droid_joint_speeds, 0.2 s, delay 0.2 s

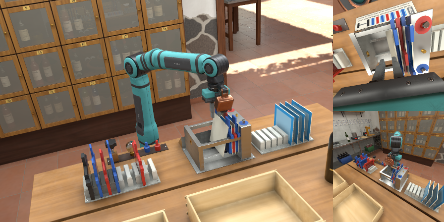R joints -39 -4 89 -3 97 27, 488 329 1109, 1 -5 -100, -20 98 -5, 20. Base. Camera 1771 101 1829, -89 1 -46, 7 99 -12

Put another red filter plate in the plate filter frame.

[0.42, -0.11, 0.08, 0.04, 0.00, -0.42, 0.82, 0.000, 0.000, 0.00]
